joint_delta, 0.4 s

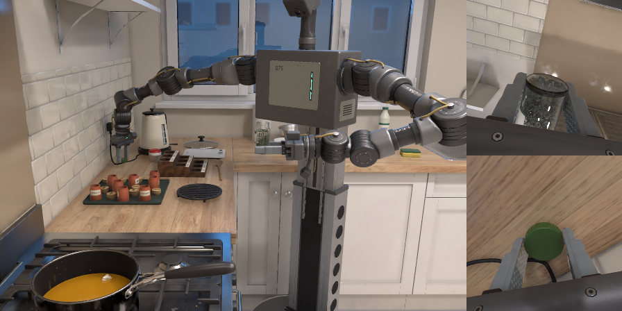R joints 69 74 -108 39 -56 21 140, 329 -819 953, 1 -7 -100, 97 26 -1, 42. L joints 67 62 -99 124 20 -6 65, 532 155 1208, 60 -80 -4, 80 60 0, 42. Torso joints 899. Base. Camera 1459 860 1496, -73 -63 -26, -66 75 1

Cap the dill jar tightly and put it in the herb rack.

R603664588831374312590491 L501499500498499500501491 B500500500
